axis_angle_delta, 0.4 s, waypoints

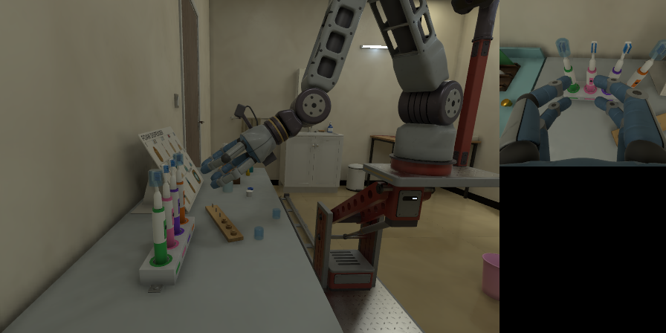R 453 -623 213, 8 -83 -55, -100 -8 -1, 31, tips 19 -24 147, 18 23 146, -18 26 146, -18 -26 147. Camera 1013 -575 347, -98 6 -21, 5 100 2

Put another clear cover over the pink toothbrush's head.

position: -8.3 10.2 -10.0; rotation: 0.73 0.41 -0.54 0.2; gripper: 3.1; thumb: 0.0 0.0 0.0; index: 0.0 0.1 0.0; middle: 0.0 0.1 0.0; ring: 0.0 0.0 0.0
